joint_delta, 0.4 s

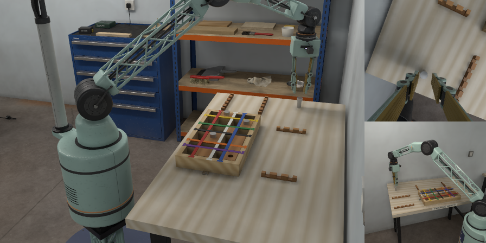R joints 27 50 63 0 68 113, 895 -434 944, -3 1 -100, -65 76 2, 38. Torso joints 21. Base. Camera -787 -1360 1682, 62 65 -44, 71 -71 -4

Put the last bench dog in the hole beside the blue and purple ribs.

R500500516502470499500 B500500500
